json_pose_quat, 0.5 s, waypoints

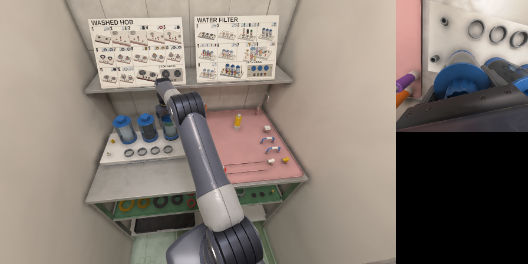R 698 -27 147, 0 0 -100, -18 98 0, 91. Base. Camera 16 119 738, 64 -30 -70, -43 -90 0
{"arm": {"position": [0.698, -0.027, 0.147], "rotation": [0.001, 0.089, -0.996, 0.000], "gripper": 0.091}, "base": [0.000, 0.000, 0.000]}

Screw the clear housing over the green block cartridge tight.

{"arm": {"position": [0.699, -0.028, 0.147], "rotation": [0.001, 0.476, -0.879, 0.001], "gripper": 0.104}}
